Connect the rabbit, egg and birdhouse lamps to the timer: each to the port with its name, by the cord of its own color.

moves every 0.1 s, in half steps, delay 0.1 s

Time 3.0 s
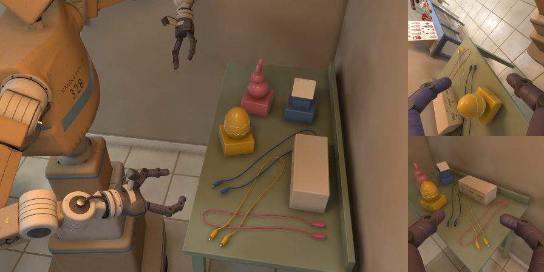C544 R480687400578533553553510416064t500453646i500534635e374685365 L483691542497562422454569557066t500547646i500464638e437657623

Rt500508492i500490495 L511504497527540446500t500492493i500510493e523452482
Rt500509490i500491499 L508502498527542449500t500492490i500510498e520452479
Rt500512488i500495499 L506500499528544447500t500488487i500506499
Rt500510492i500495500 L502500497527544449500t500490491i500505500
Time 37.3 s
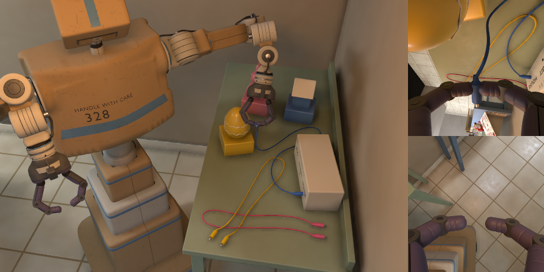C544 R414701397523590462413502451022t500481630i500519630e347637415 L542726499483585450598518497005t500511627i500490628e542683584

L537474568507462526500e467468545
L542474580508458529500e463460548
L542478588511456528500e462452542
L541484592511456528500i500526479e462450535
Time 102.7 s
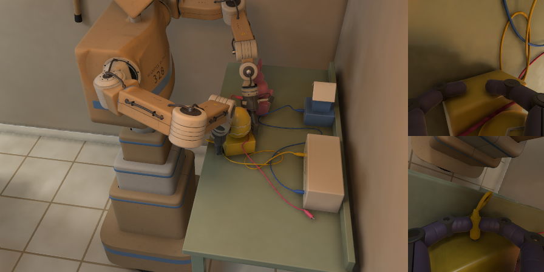C544 R509762515492588546487453588005t500489628i500510629e487674441 L543759522508588454513453413022t500519630i500481630e527675605

R516496505 L476500497
R516490505 Li500500501
R514490504
R514494504
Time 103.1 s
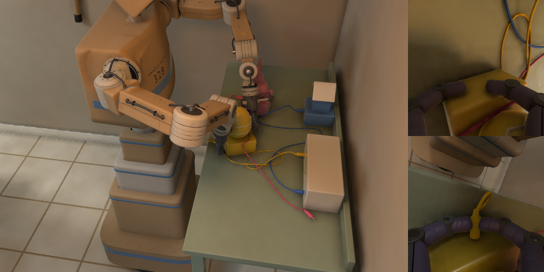C544 R509762515492588546487453588005t500489628i500510629e487674441 L543759523508588454514453413022t500519630i500481631e527675605

R513496506
hold
hold
hold
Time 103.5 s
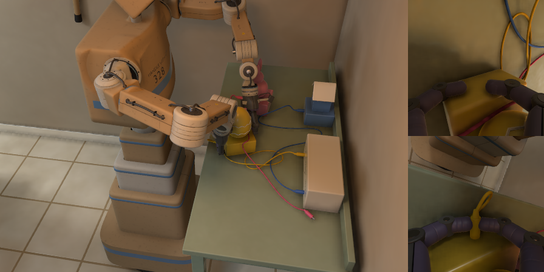C544 R510762515493588546487453588005t500489628i500510629e488675441 L543759523507588454514453413022t500519630i500481631e527675605

L477500495
R508494505 L480500494
R507494504 L486500496t500501501i500499501
R502496504 L492498497
R498496503 L498498499
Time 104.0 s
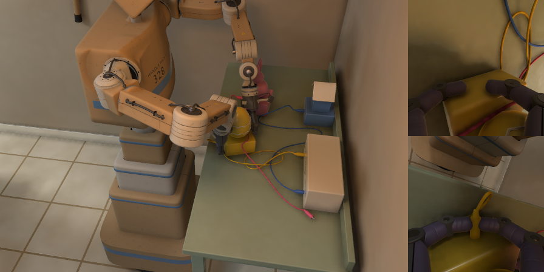C544 R510762515493588546487453588005t500489628i500510629e487675441 L543759522507588454513453413022t500520630i500481631e527676605

R494496501 L500498500i500499500
R492496502 L502498501
R492496502500500500500 Lt500501500i500500499
hold
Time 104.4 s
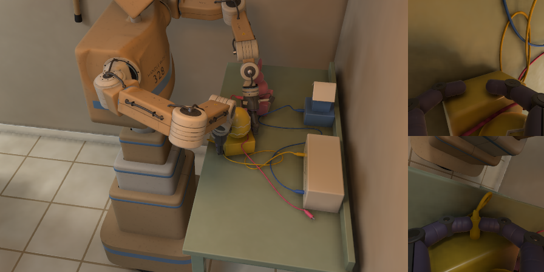C544 R509762515494588546487453587005t500489628i500510629e487675441 L543759522506588454513453413023t500520631i500480631e527676605

Lt500499500
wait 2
Rt500510494i500484490
Rt500499500i500499500
Rt500498500i500501500
Rt500496500i500503500
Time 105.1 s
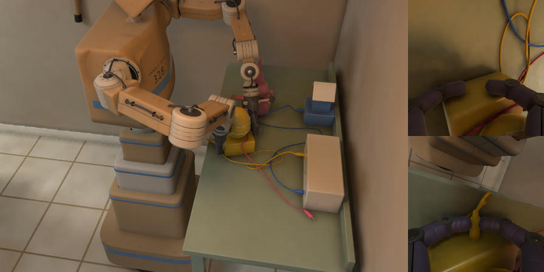C544 R509761515493588546487453587008t500486629i500511630e487675441 L543759522507588454512453413022t500519631i500481630e527676605

Rt500494500i500507500
Rt500493501i500509500
Rt500497501i500506501
hold
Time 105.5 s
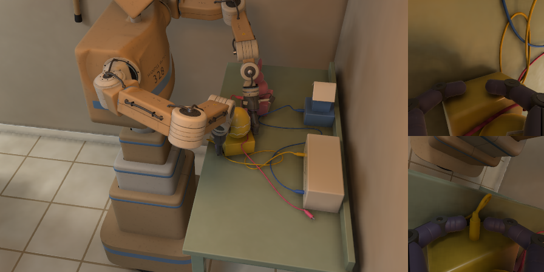C544 R508761515493588546487453587023t500479629i500519630e487675441 L543759522507588454512453413022t500519631i500481630e527676605

R498492499 L501496503
R499482494 L503492502
R497472489 L504486505
R493466484498502499500e486474489 L505478508
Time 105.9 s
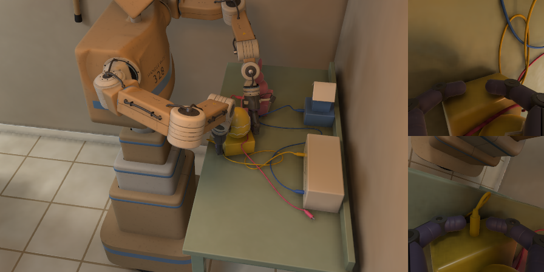C544 R508758513494588546487453587023t500480630i500519630e485673439 L544758522507588454512453413022t500519631i500481630e527675605

R493452474489506498500e485456493 L508464514501500498500
R493434462476514497500e486436500 L511452524503498495500
R498420458467522493500e486420510 L515446540508494491500
R502420456461528490500e493416526 L514452553513492487500e493446519
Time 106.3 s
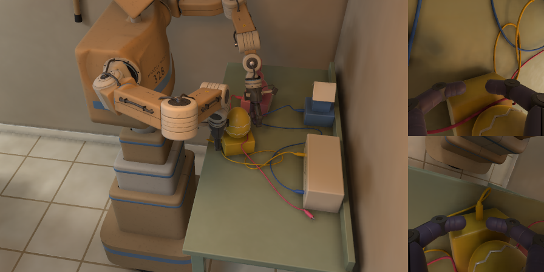C544 R508746505501594533495467594023t500480630i500519630e481659438 L547749527511589456513455411022t500519631i500481630e527668609

R509424456460532489500e496416540 L501458559515492483500
R516426456461536487500 L479464560513494482500
R524426458467538484500 L459466557510498485500
R532422456477540483500 L448462550506500490500
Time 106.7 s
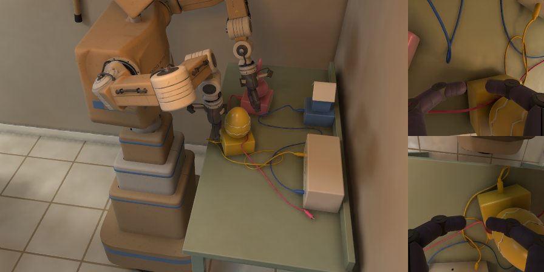C544 R512730494516599505519492598023t500480630i500519630e479643446 L544741540524591465511462408022t500519631i500481630e526657615

R537420457488540481500e462440516 L447458547503500495500
R537418457499538478500e450448501 L455456550499500497500
R531422463503534476500 L466458550494498501500
R518438471502524478500 L483468542495496504500
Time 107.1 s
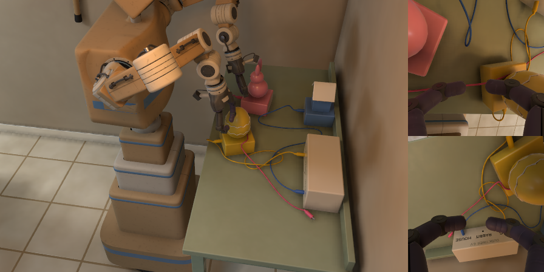C544 R520713485531595496545490589023t500480630i500519630e469632446 L535732550527589464511460409022t500519631i500481630e524649625

R511460483501514484500 L494480529497496505500
R503482492 L497490512
R500494500499502497500
L498496499500500500500
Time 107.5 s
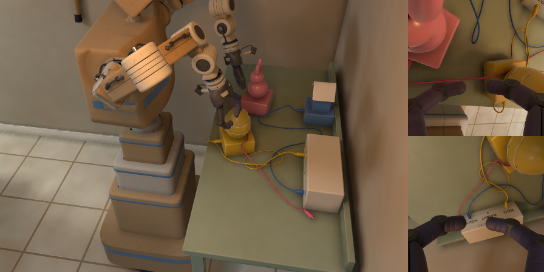C544 R522708482537593494550486586023t500480630i500519630e466631444 L534730554526589463513459410022t500519631i500481630e524648629

hold
B500500502
B499499508
L498498503 B498498518
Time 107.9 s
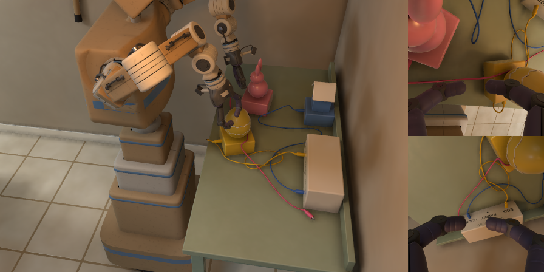C544 R523708483538593494549486586023t500480630i500519630e467631444 L534730555526589464514459410022t500519631i500481630e523648630

B498498528
B497497536
L499498502 B496496544
B495495553
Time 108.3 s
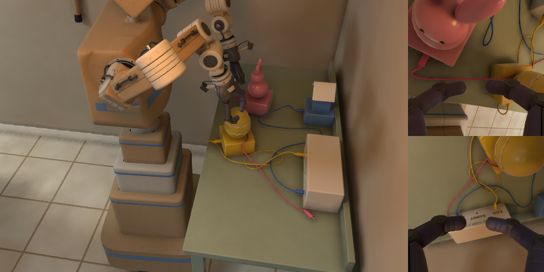C544 R529708492538593498539486591023t500480630i500519630e477631447 L532730564530589467524459412022t500519631i500481630e513648638

B494494559
B494493566
B494493571
B494493575
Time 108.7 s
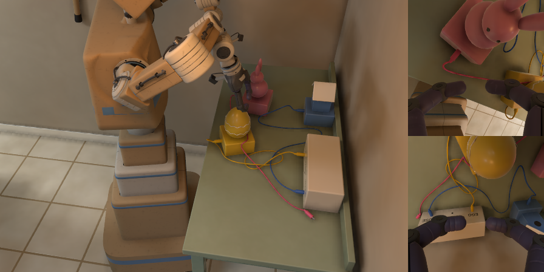C544 R537708508538593505521486597023t500480630i500519630e495631455 L526730580536589473540459418022t500519631i500481630e493648649

B493493578
B493492580
B493492581
B493492580
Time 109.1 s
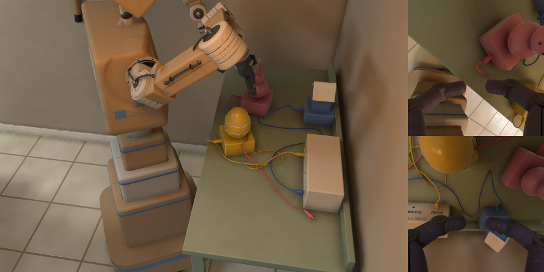C544 R542708531535593514497486599023t500480630i500519630e515631469 L515730598541589482559459430022t500519631i500481630e466648657

B493493577
B493493576
B493493572
B494493568
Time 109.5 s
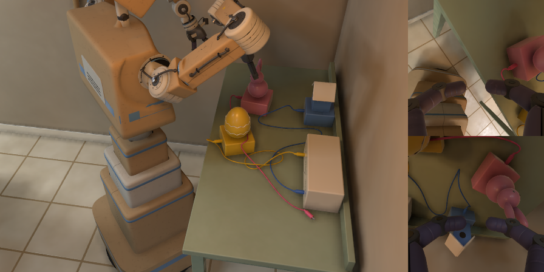C544 R542708553531593522474486596023t500480630i500519630e530631486 L500730612544589492573459446022t500519631i500481630e439648658

B495494563
B495495554
B496495546
B496496540
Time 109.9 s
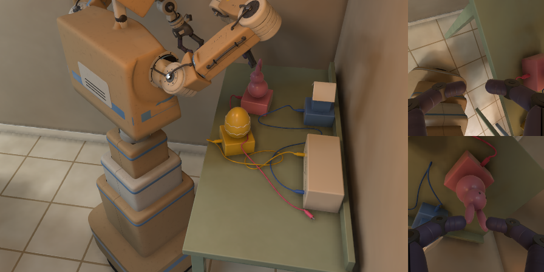C544 R539708569527593527458486590023t500480630i500519630e538631501 L488730620545589500582459459022t500519631i500481630e419648655

B497497531
B498498521
B499499512
hold
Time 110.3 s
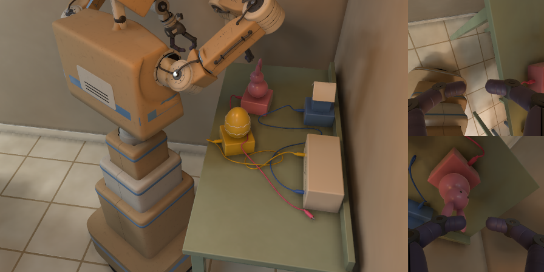C544 R537708575525593529452486587023t500480630i500519630e541631508 L482730623545589503584459465022t500519631i500481630e412648652

hold
hold
R509492475513510506500t500493500i500507500
R523488448526520514500
